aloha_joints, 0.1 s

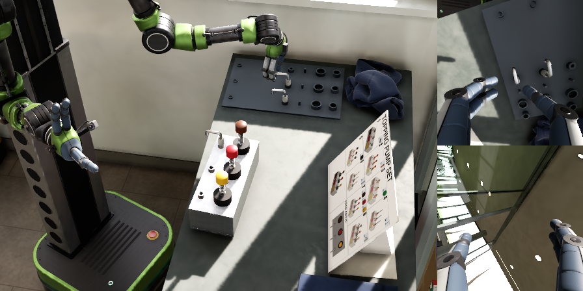R joints 21 -18 142 3 -30 -3, 491 -373 630, 68 -24 69, -65 24 72, 126, tips 0 -75 146, 12 74 147, -12 74 147. L joints 33 12 85 -34 -77 -120, 464 544 158, 0 -1 -100, -3 100 -1, 41, tips 0 29 145, 12 -29 147, -12 -28 146. Torso joints 793. Base. Camera 1275 -983 1551, -40 58 -71, 84 55 -3
[0.583, 0.215, 1.484, -0.593, -1.337, -2.089, 0.32, 0.000, 0.029, 0.145, 0.012, -0.029, 0.147, -0.012, -0.028, 0.146, 0.372, -0.309, 2.474, 0.051, -0.524, -0.046, 1.00, 0.000, -0.075, 0.146, 0.012, 0.074, 0.147, -0.012, 0.074, 0.147, 0.793, 0.000, 0.000, 0.000]

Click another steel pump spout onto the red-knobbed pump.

[0.696, 0.320, 1.262, -0.572, -1.151, -2.141, 0.32, 0.000, 0.029, 0.145, 0.012, -0.029, 0.147, -0.012, -0.028, 0.146, 0.371, -0.309, 2.474, 0.049, -0.523, -0.044, 1.00, 0.000, -0.075, 0.146, 0.012, 0.074, 0.147, -0.012, 0.074, 0.147, 0.793, 0.000, 0.000, 0.000]
